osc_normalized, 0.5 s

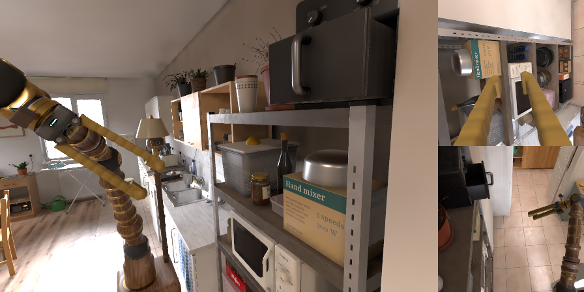R 862 29 1590, 13 75 -65, 6 -66 -75, 46. Camera 1350 -17 1724, -90 42 -15, 43 90 -6

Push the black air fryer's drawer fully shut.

[0.367, 0.354, 0.546, 0.486, -0.078, -0.003, 0.71]
